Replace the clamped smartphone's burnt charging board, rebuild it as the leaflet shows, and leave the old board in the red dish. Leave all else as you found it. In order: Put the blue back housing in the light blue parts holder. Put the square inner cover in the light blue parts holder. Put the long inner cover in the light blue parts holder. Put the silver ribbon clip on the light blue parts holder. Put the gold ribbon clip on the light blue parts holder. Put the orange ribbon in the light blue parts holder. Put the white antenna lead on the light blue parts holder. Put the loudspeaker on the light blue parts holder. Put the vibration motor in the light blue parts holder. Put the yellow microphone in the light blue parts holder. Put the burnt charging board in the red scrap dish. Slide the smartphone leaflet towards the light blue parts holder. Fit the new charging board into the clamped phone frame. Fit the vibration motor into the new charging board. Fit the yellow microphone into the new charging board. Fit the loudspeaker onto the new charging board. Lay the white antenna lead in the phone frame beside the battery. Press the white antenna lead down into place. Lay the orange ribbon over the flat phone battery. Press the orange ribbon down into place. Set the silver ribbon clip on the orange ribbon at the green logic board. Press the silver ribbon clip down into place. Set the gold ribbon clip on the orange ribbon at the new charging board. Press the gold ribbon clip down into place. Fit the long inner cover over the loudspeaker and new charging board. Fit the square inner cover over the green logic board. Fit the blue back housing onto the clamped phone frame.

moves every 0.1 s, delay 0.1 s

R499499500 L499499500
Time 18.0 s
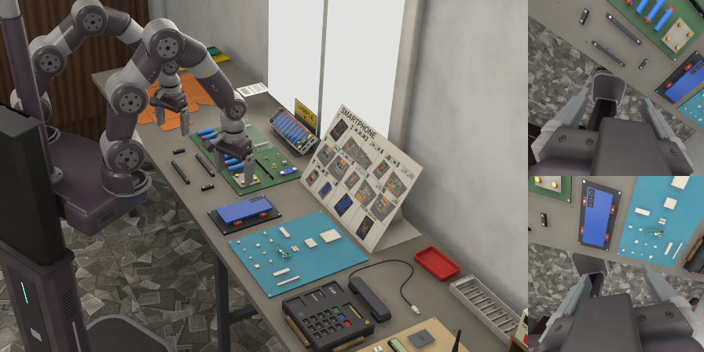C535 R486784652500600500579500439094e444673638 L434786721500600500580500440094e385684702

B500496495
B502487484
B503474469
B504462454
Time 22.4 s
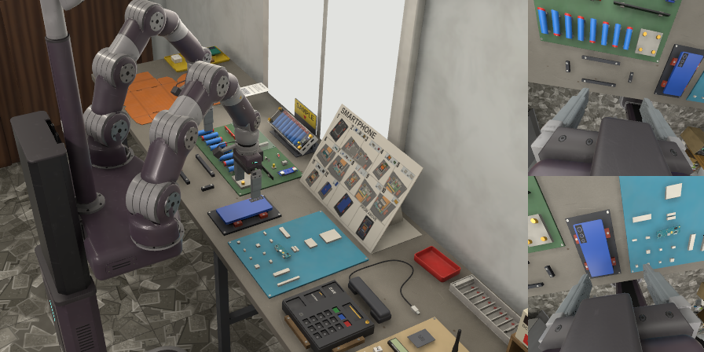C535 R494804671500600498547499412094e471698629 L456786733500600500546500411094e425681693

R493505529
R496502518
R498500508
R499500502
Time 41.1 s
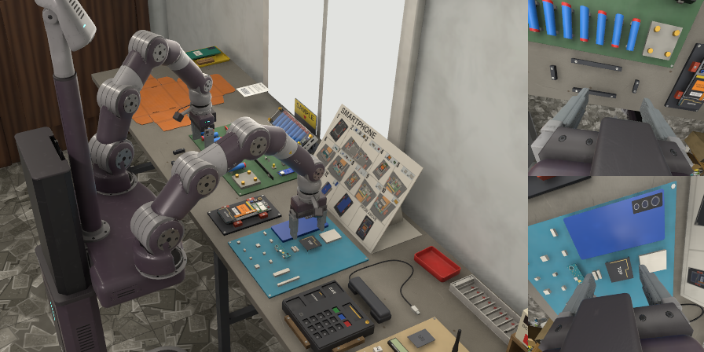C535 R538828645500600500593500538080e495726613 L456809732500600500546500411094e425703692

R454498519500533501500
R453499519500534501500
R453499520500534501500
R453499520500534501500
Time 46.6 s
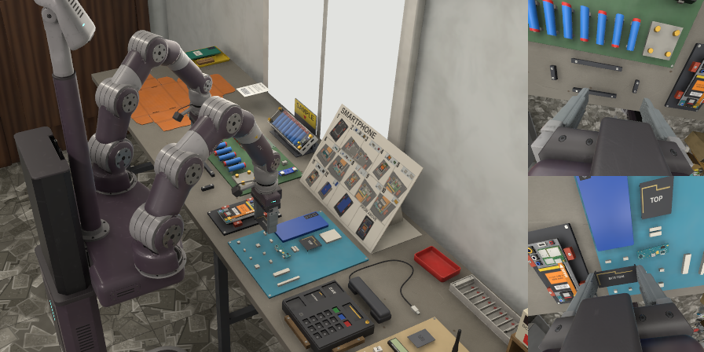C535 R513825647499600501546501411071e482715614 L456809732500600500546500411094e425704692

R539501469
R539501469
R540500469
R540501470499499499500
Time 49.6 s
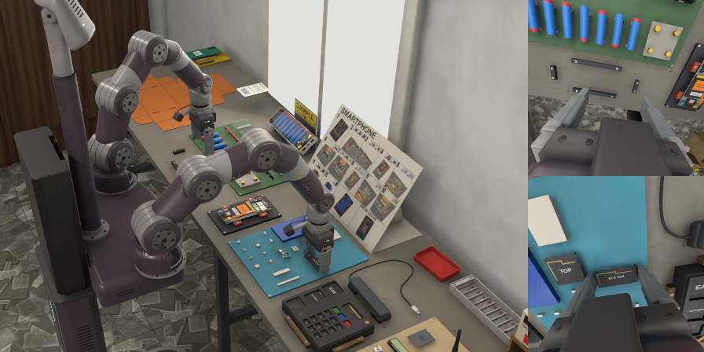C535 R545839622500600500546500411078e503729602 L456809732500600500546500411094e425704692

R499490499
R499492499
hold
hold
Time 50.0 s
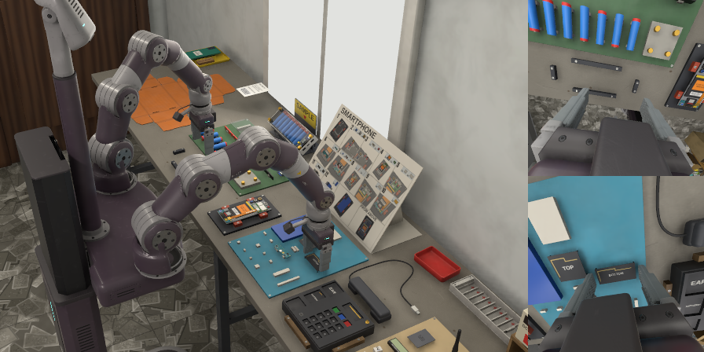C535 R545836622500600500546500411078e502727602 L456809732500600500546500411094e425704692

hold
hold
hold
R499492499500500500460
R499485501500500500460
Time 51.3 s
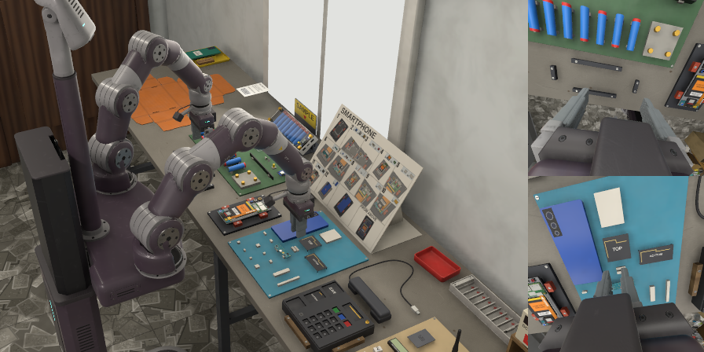C535 R531826643504600502546500411020e490719612 L456809732500600500546500411094e425704692

R471499542502500498500
R471500542502500498500
R471500541502500498500
R472500540502500498500
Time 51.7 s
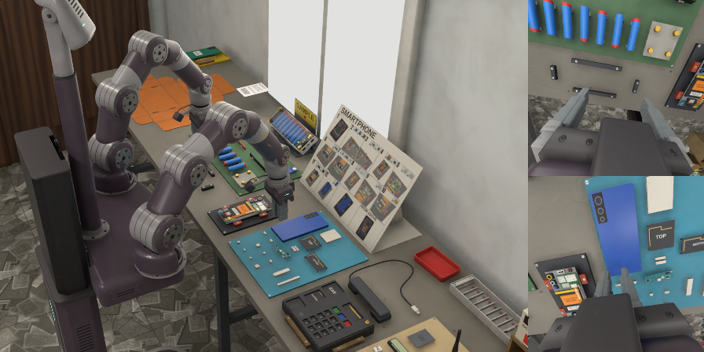C535 R517826664508600504546500411020e479721624 L456809732500600500546500411094e425704692

R475503537
R479507531502500499500
R486510520
R493510510
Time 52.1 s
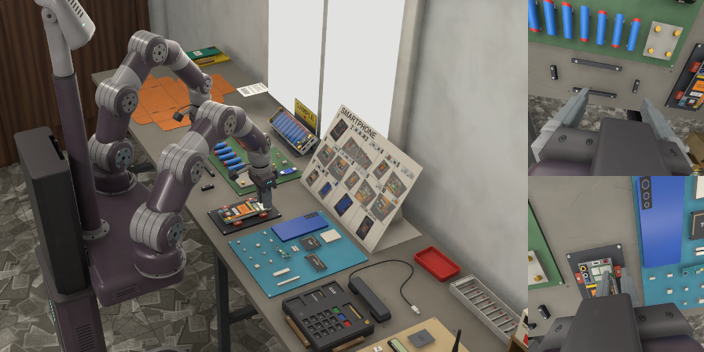C535 R508827678511599505546500411020e475725630 L456809732500600500546500411094e425704692

R497506503
hold
hold
hold
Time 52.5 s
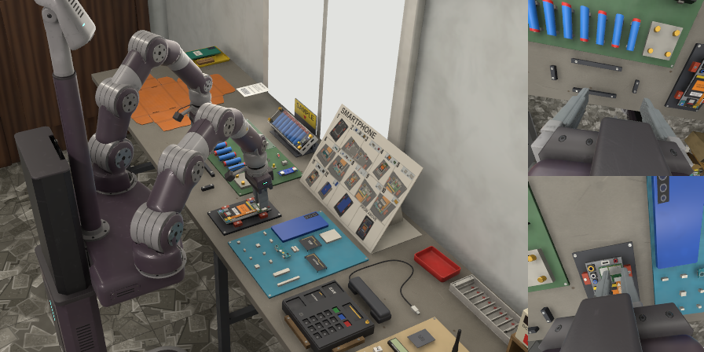C535 R506830681511599506546500411020e474728632 L456809732500600500546500411094e425704692

hold
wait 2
R500504499
R500508499500499500500
R500507499
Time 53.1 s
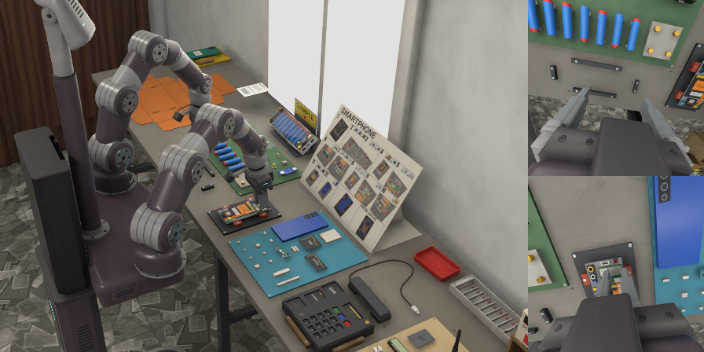C535 R506832681511599506546500411020e474728633 L456809732500600500546500411094e425704692

R500505499
R500503498
R500502498
hold
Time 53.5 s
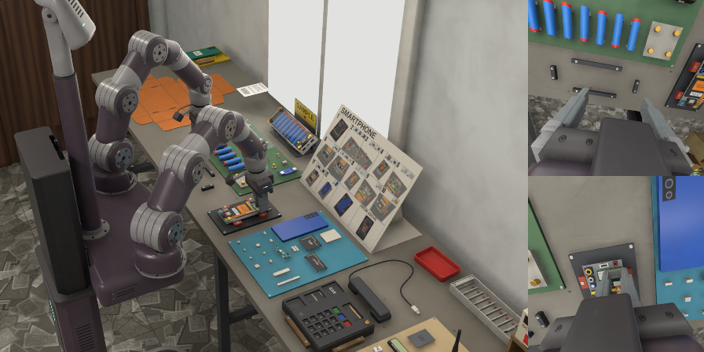C535 R506834681511599506547500412020e475730633 L456809732500600500546500411094e425704692

hold
R500500499500500500480
hold
hold
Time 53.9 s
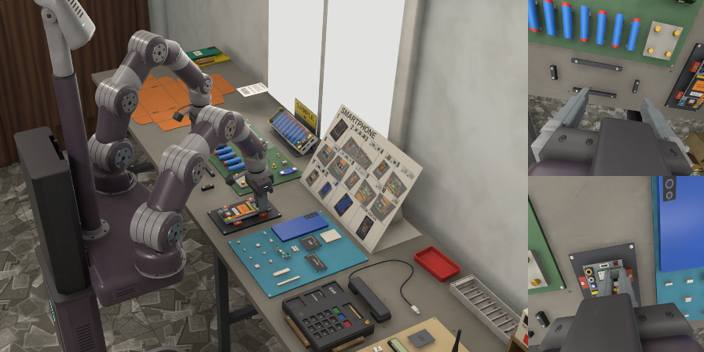C535 R506834682510599506547500412013e475730633 L456809732500600500546500411094e425704692

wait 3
R500499498
R500497499
R500495499
R500492499
R500490498
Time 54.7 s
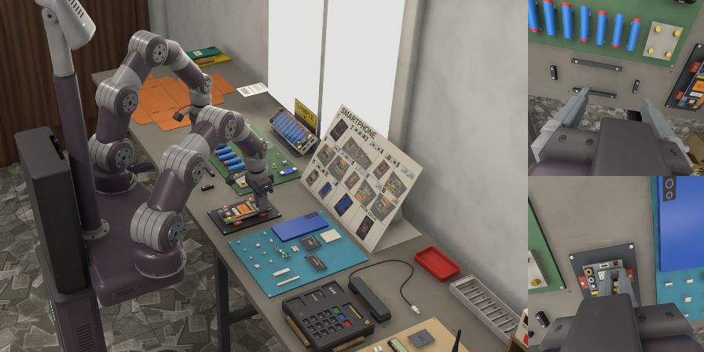C535 R506833682511599506547500412013e474729633 L456809732500600500546500411094e425704692

R499491497
R499488493
R500486486
R500491473
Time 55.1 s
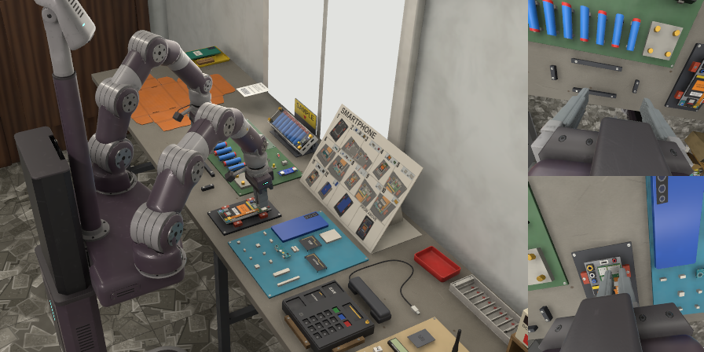C535 R506829680511599506547500412013e474724630 L456809732500600500546500411094e425704692

R500496462
R500498455
R500499453
R500500453
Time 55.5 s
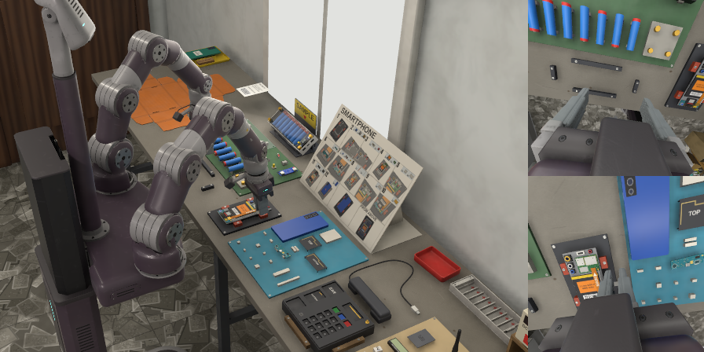C535 R506827666511599507547501412013e474718623 L456809732500600500546500411094e425704692

R500502454
R500508462
R500514472
R500514483
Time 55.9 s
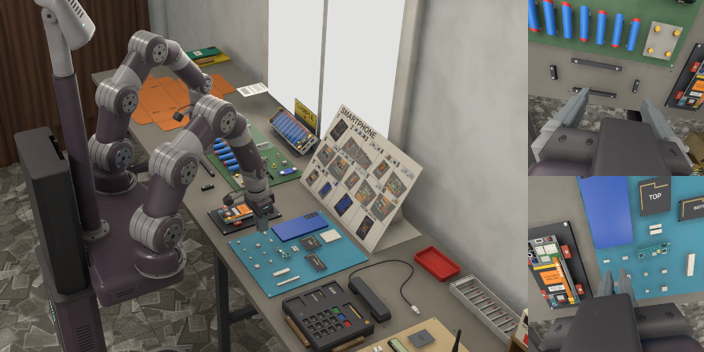C535 R506830645511599506547501412013e477714614 L456809732500600500546500411094e425704692

R500510491
R499505496
hold
hold
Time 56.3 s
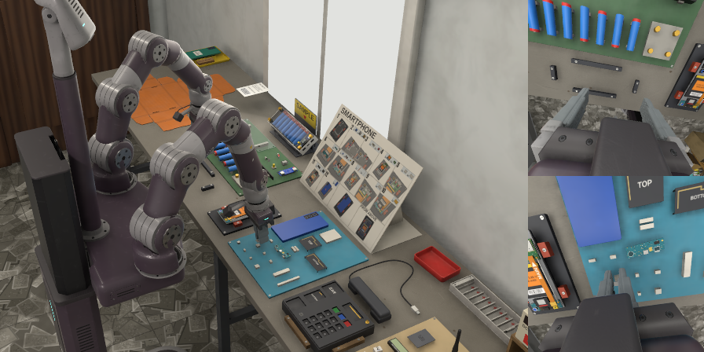C535 R506834642511599506547500412013e478715615 L456809732500600500546500411094e425704692

hold
hold
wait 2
R501504500
R501509500e507506507 Le500501500
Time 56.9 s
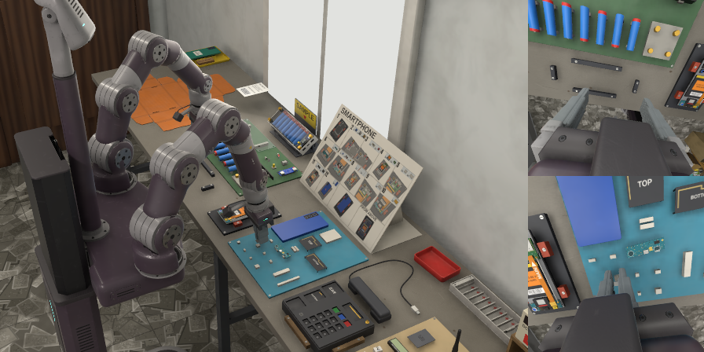C535 R506835642511599506547500412013e478716615 L456809732500600500546500411094e425704692

R501508500
R500505499
R499504498
R499503499
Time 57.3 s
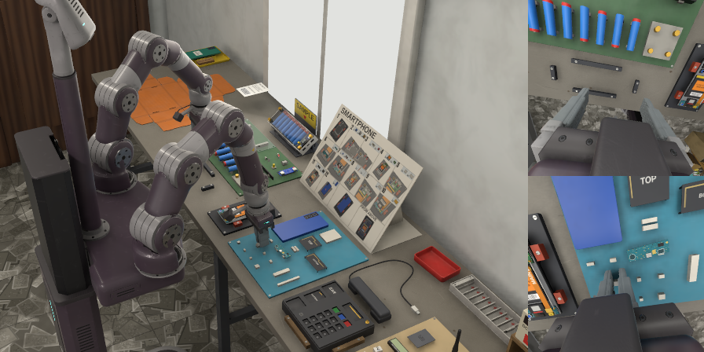C535 R506838642511599506547500412013e480718617 L456809732500600500546500411094e425704692

hold
hold
R500502499500500500510
R500502499500500500506
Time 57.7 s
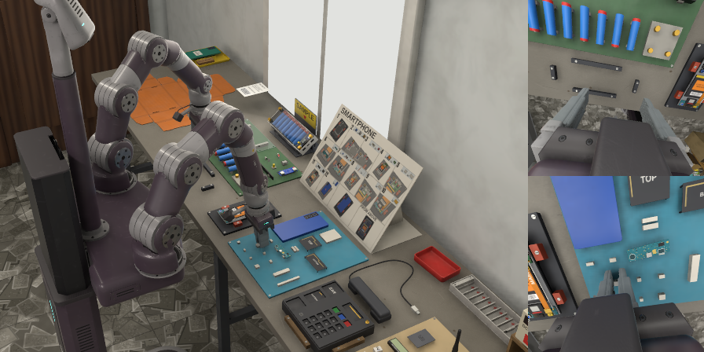C535 R506838642511599506547500412018e480718617 L456809732500600500546500411094e425704692

hold
hold
hold
hold
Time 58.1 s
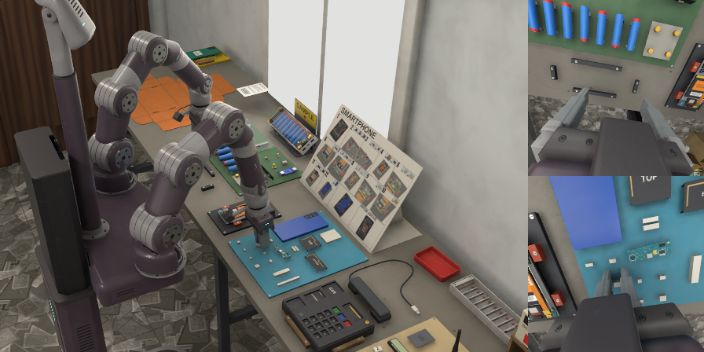C535 R507838642511599506547500412019e481718617 L456809732500600500546500411094e425704692

hold
R500493499
R499486500
R495477503501500498500
R490473508502500496500
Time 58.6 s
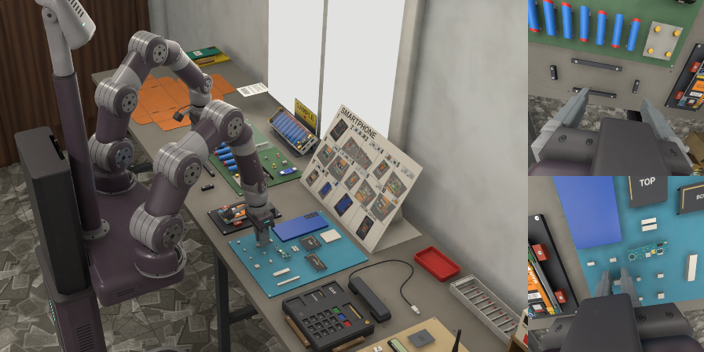C535 R507835643511599506547500412019e479716616 L456809732500600500546500411094e425704692

R480481519505500492500
R471492529507500488500
R466497534508500486500
R465499534508500486500
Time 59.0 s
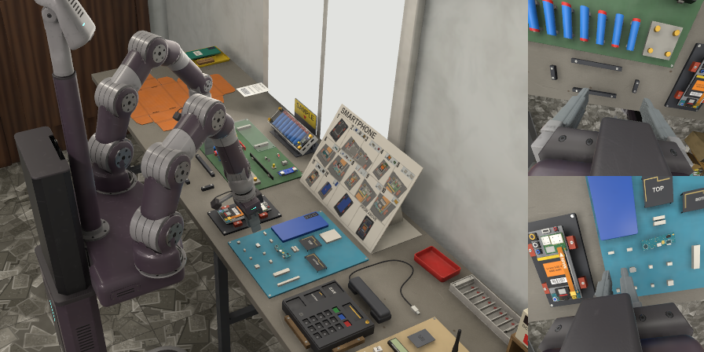C535 R497827653526596513547499412019e461714613 L456809732500600500546500411094e425704692

R469501530508500487500
R474502526507500489500
R481503519504500494500
R488505511502500498500
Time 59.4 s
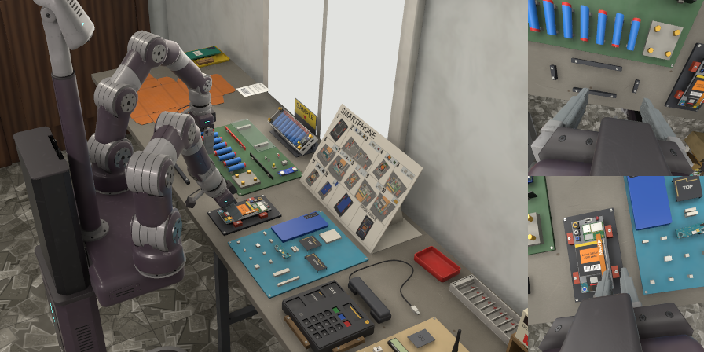C535 R484828666544587523547500412019e449724612 L456809732500600500546500411094e425704692

R494504504
hold
hold
hold
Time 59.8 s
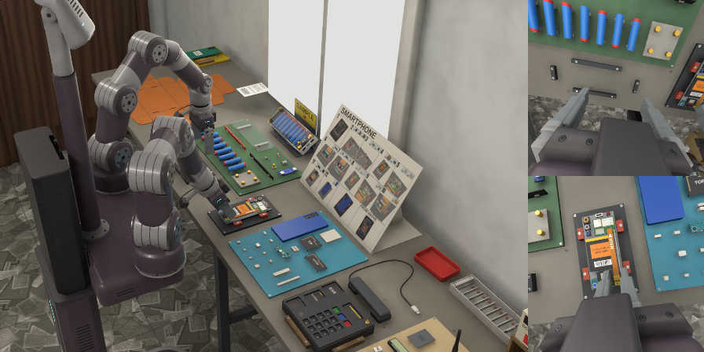C535 R482829669544587523547500411019e448725613 L456809732500600500546500411094e425704692

hold
hold
hold
R500503500
R500506500
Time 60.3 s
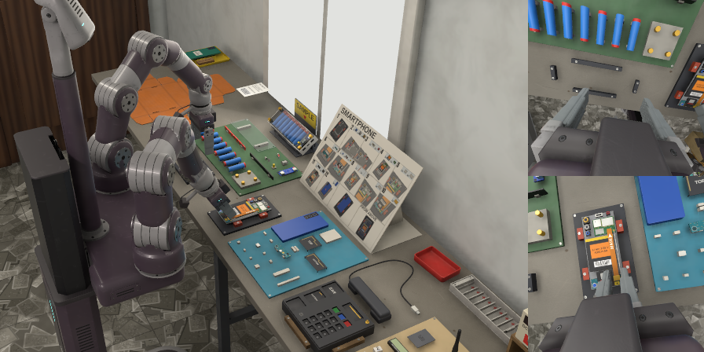C535 R482829669544587524547500412019e448725613 L456809732500600500546500411094e425704692

R500506499
R500505499
R500504499
R500503499
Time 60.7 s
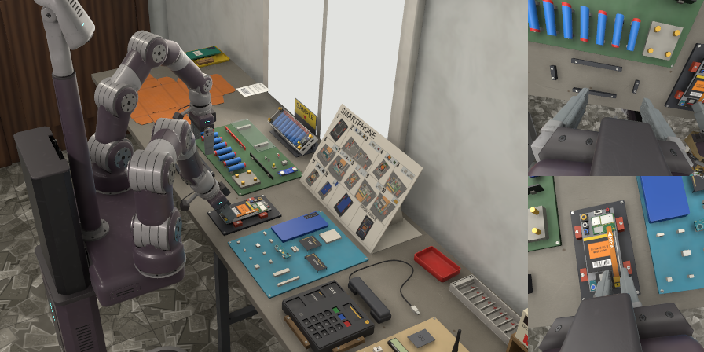C535 R482833669544587524547500411019e449728614 L456809732500600500546500411094e425704692

R499502499
hold
hold
hold
R500502499500500500482
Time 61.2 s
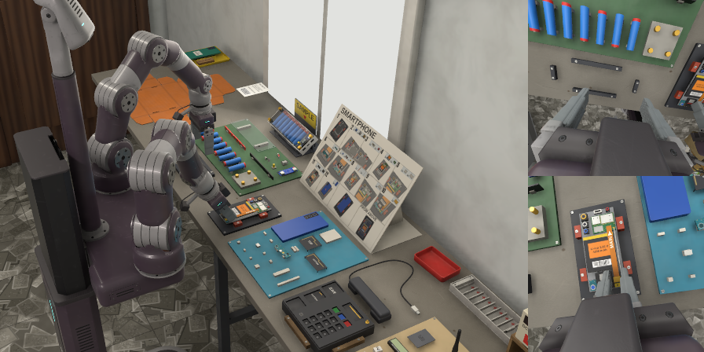C535 R482833669544586524546500411019e448728614 L456809732500600500546500411094e425704692

hold
hold
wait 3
R500499499
R500497498
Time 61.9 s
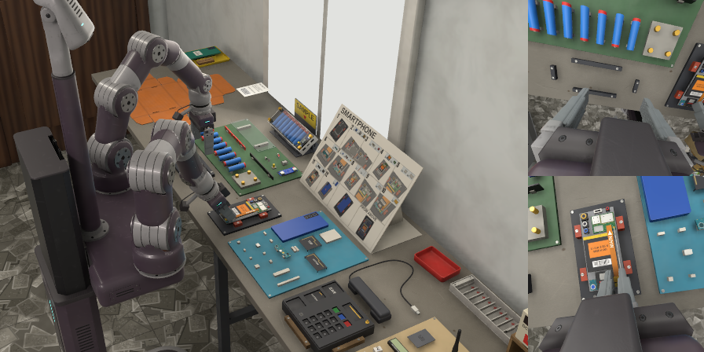C535 R482833669544586524546500411012e448728614 L456809732500600500546500411094e425704692

R500496498
R500496498
R500495499
R499495499
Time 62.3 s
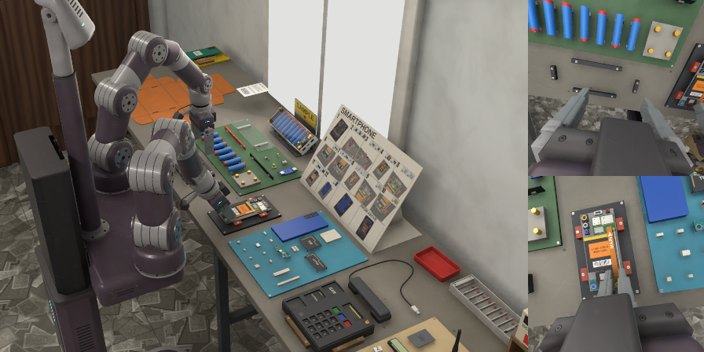C535 R482831669544586524547500411012e448727614 L456809732500600500546500411094e425704692

R499494499
R500493498500501500500
R503493492499506501500
R505494485499513502500
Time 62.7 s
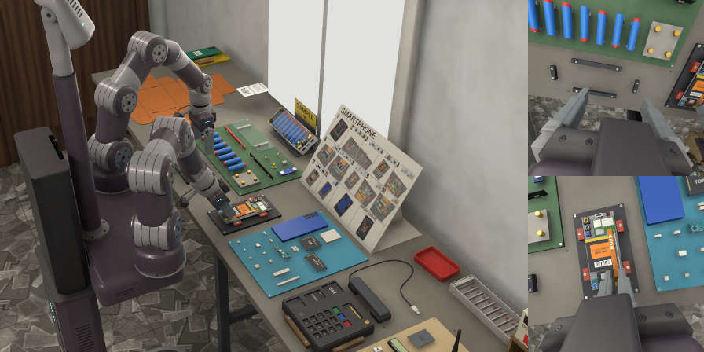C535 R482829668544587523545500411012e448725613 L456809732500600500546500411094e425704692

R507496477500521503500
R510498469499528504500
R511499466499531505500
R510501465499532505500
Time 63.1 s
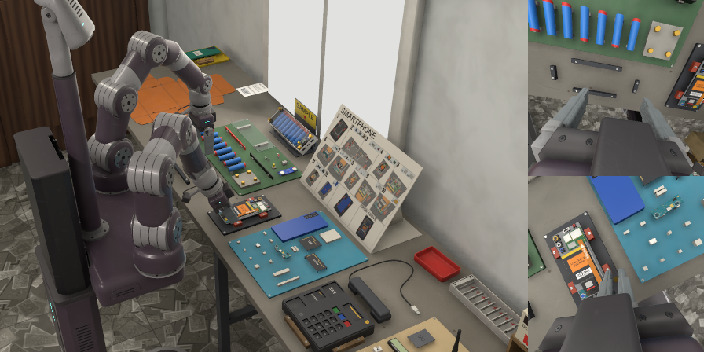C535 R486828656543590504506502400012e450722612 L456809732500600500546500411094e425704692

R509505468499527504500e510498502 Le500501500
R507509474499519503500
R505509483500510502500
R502508490
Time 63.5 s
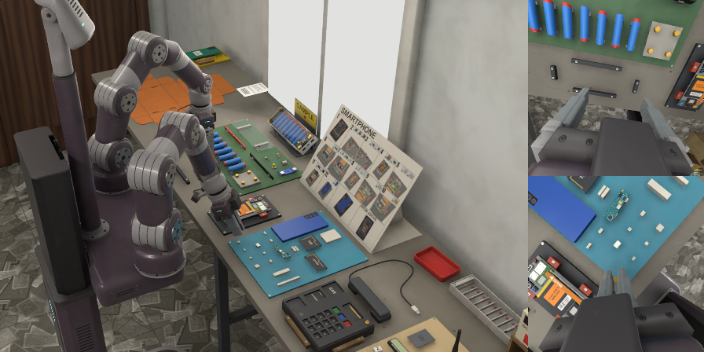C535 R489831645538592491476500403012e454722612 L456809732500600500546500411094e425704692

R501504495
hold
hold
hold
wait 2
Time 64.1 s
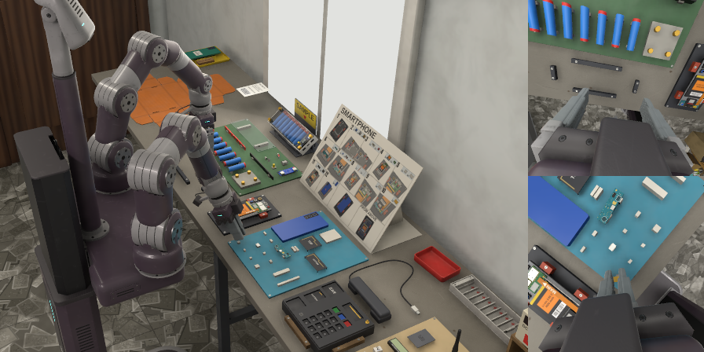C535 R490832644538592491476500403012e455723612 L456809732500600500546500411094e425704692

hold
R499504499
R499508498
R500508498
R500505499
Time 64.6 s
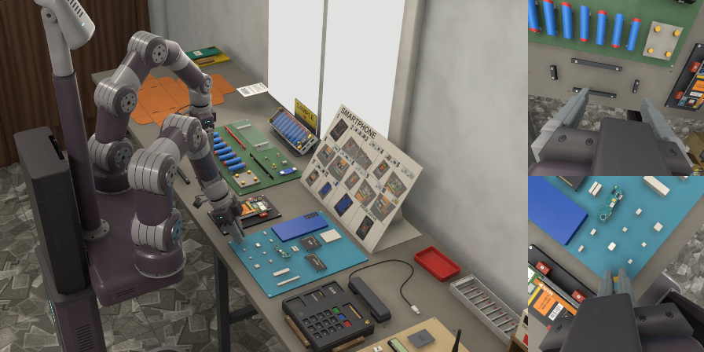C535 R490835644538592491476500403012e455725613 L456809732500600500546500411094e425704692

R500504499
R499503499
hold
R499501499500500500500
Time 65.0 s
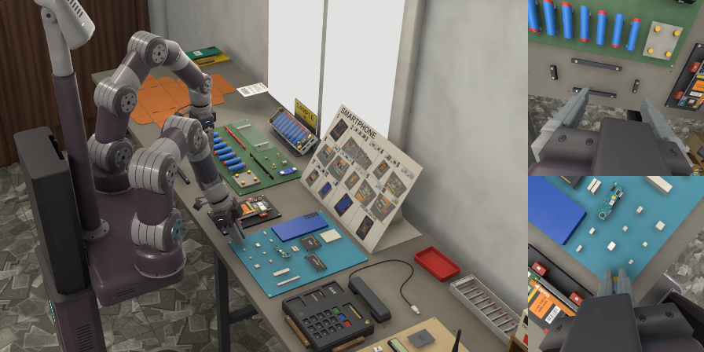C535 R490836644538592491476500403012e455726614 L456809732500600500546500411094e425704692

hold
hold
R500501499500500500510
R500501499500500500507
hold
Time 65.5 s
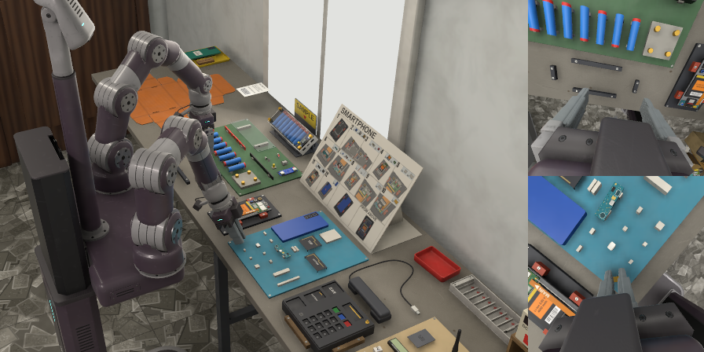C535 R490836644539592490475500403012e455726614 L456809732500600500546500411094e425704692

hold
hold
hold
R499497499
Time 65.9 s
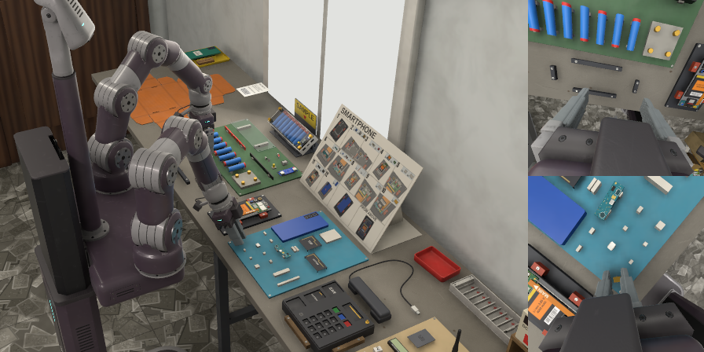C535 R490837644538592490475500403019e455726614 L456809732500600500546500411094e425704692

R499492498
R499492498
R500496499
hold
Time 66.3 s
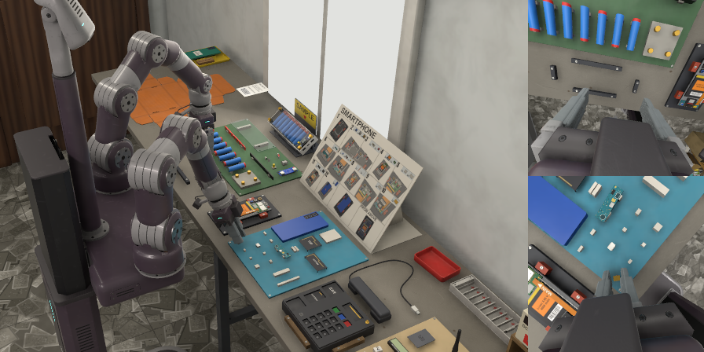C535 R490835644538592491476500403019e455724613 L456809732500600500546500411094e425704692

hold
hold
R499493499
R500486501500499501500
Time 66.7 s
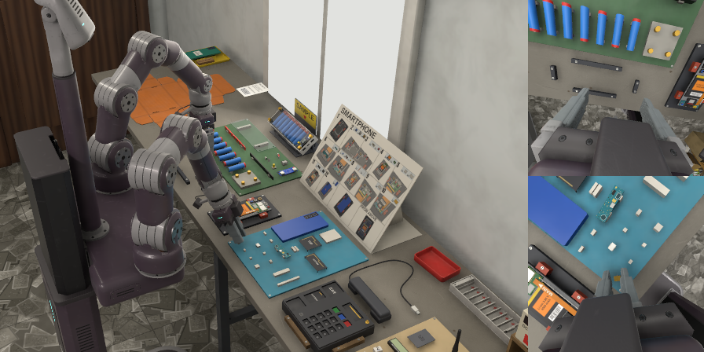C535 R490834644538592490475500403019e455724613 L456809732500600500546500411094e425704692

R505483511500493503500
R510484523499486506500
R515490536499478509500
R519496545499473511500
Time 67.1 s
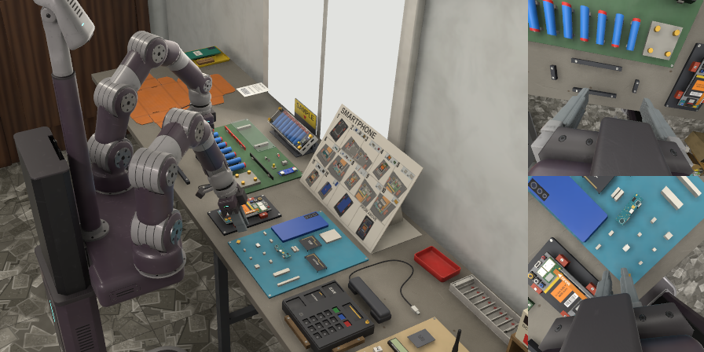C535 R494827654531595497496498400019e459720615 L456809732500600500546500411094e425704692

R520498547499472511500
R519499546499472511500
R517501542499475510500
R514504535500480508500
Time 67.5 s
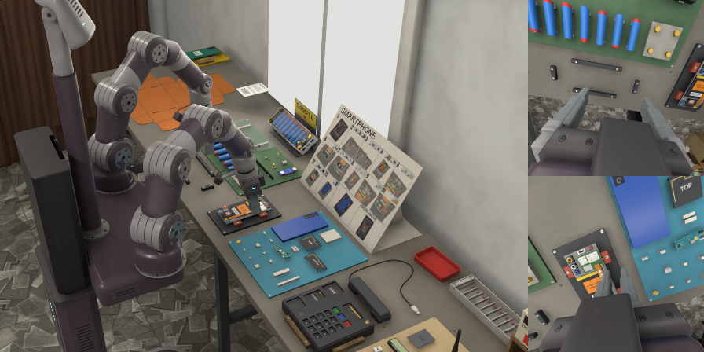C535 R503827674514599503537498407019e469726626 L456809732500600500546500411094e425704692

R510507523501488504500
R506508512501495501500
R502505504
hold
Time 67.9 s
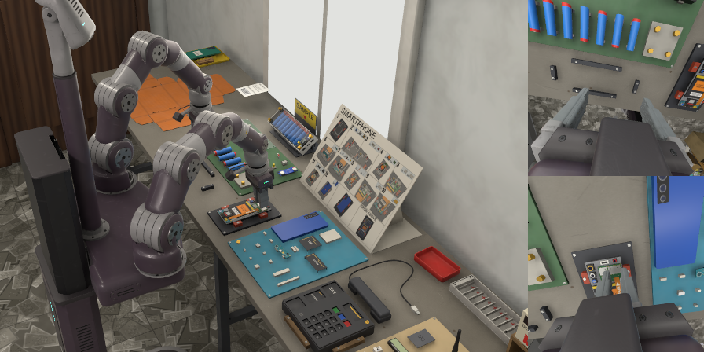C535 R506830681509599504547500412019e473732630 L456809732500600500546500411094e425704692

hold
hold
hold
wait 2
R499504499
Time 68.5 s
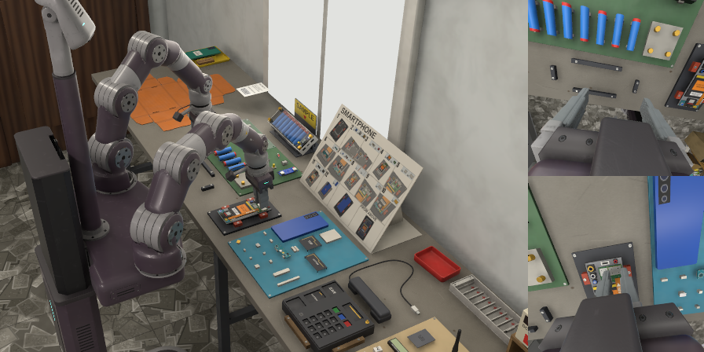C535 R506830681510599505547500412019e473732630 L456809732500600500546500411094e425704692

R499508499
R499507499
R499504499
R499503498
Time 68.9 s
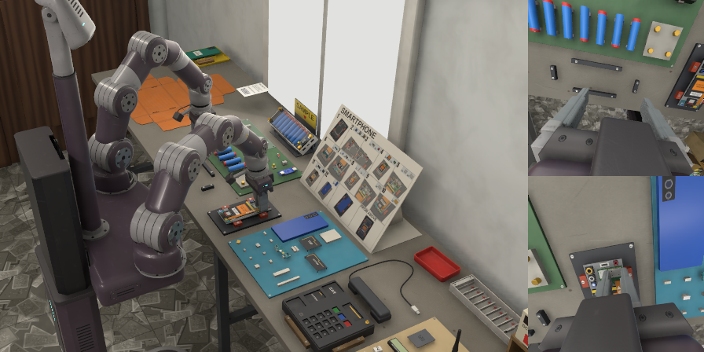C535 R506833681510599505547500412019e473734631 L456809732500600500546500411094e425704692

R500502498
R500501499
hold
hold
R500501499500500500481
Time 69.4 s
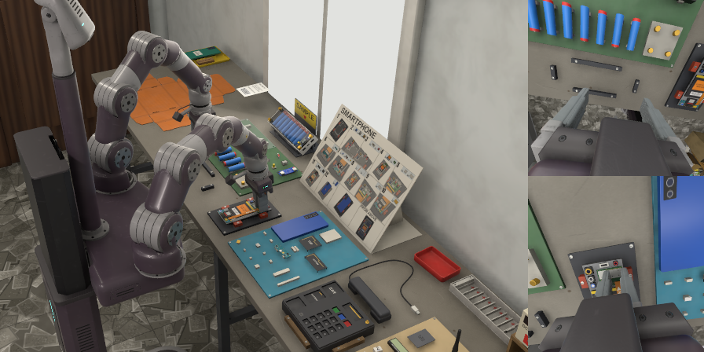C535 R506834681510599505547500412019e473735631 L456809732500600500546500411094e425704692

hold
hold
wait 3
R500499498
R500497498
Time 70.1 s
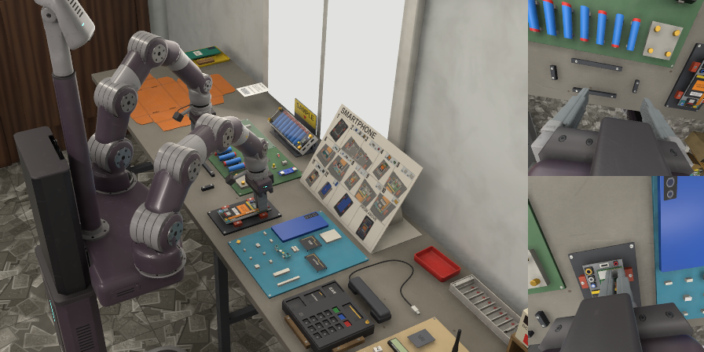C535 R506834681510599505547500412009e473735631 L456809732500600500546500411094e425704692

R500495499
R500493499
R500491499
R500489498
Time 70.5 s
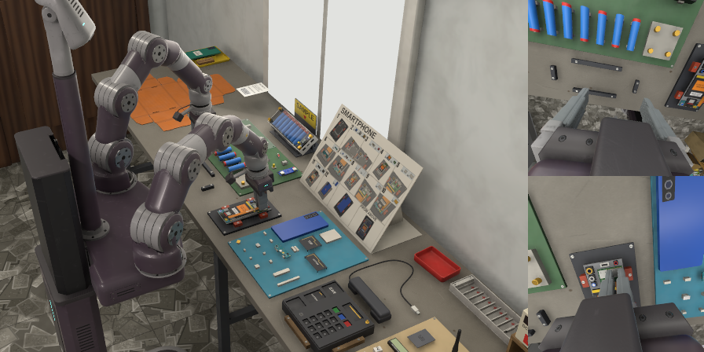C535 R506833681510599505547500412009e473734631 L456809732500600500546500411094e425704692

R501484495
R504481488
R511486474
R518493461
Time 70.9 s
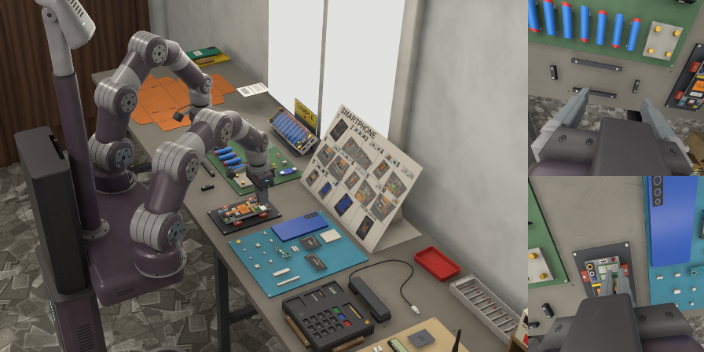C535 R507826678510599505547500412009e473727625 L456809732500600500546500411094e425704692

R522497454
R522499452
R521499452
R522499452
